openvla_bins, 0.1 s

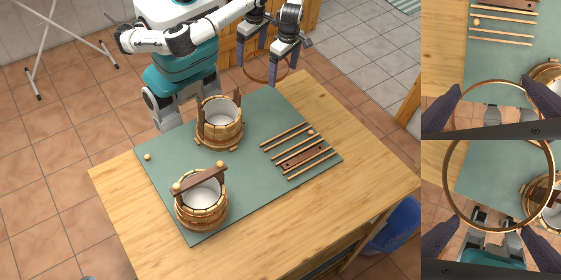R 153 -326 1480, 0 57 82, -70 59 -41, 112. L 264 -240 1414, 5 59 80, -69 60 -40, 112. Base. Camera 1282, -2 -58 -81

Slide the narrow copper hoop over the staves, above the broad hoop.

128 128 128 128 128 128 223 128 128 128 128 128 128 223 128 128 127
